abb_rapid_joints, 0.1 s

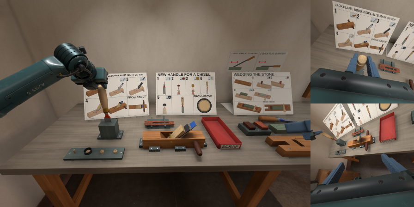R joints 112 128 -68 133 -55 78 17, 260 -392 273, 70 37 -61, 10 -90 -43, 110. L joints 93 24 -68 79 -127 76 44, 674 104 284, 77 -11 -63, -14 -99 0, 26. Torso joints 275. Base. Camera 119 -20 454, 87 -19 -45, -22 -98 0
T_ROB_R: MoveAbsJ [112.4,128.4,-67.7,132.8,-55.3,78.0,16.9], vmax, fine, tool0;
T_ROB_R: g_MoveTo 110.0;
T_ROB_L: MoveAbsJ [93.4,24.4,-67.9,79.1,-127.3,76.5,43.8], vmax, fine, tool0;
T_ROB_L: g_MoveTo 26.4;
Set_torso [274.9];
Set_base [0.0,0.0,0.0];

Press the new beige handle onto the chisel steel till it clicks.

T_ROB_R: MoveAbsJ [112.4,128.5,-67.8,132.8,-55.2,78.0,16.8], vmax, fine, tool0;
T_ROB_L: MoveAbsJ [93.9,24.1,-67.7,78.7,-127.0,76.8,43.5], vmax, fine, tool0;
T_ROB_L: g_MoveTo 0.0;
Set_base [-0.1,0.0,0.0];
